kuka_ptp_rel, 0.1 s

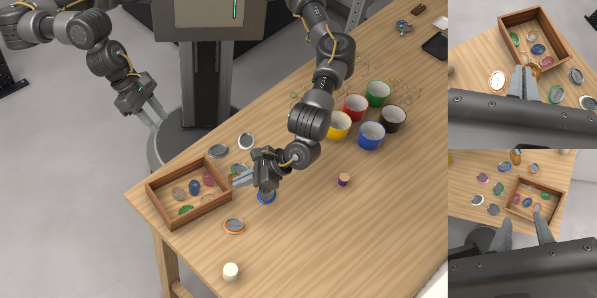R joints 105 41 -78 107 -71 13 -80, 559 -151 258, 26 52 -82, 90 -44 1, 37. L joints 96 13 -100 47 -58 48 -139, 678 52 141, -7 -70 -71, -99 13 -2, 3. Torso joints 641. Camera 1392 -65 1258, -59 6 -80, 6 100 3

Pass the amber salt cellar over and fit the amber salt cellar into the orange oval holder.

R: PTP_REL {A1 0.17, A2 0.71, A3 -0.04, A4 0.47, A5 0.10, A6 0.19, A7 -0.12}
R: GRIP(77.4)
L: PTP_REL {A1 -1.49, A2 1.79, A3 1.97, A4 1.38, A5 0.99, A6 -3.59, A7 1.81}
L: GRIP(0.4)
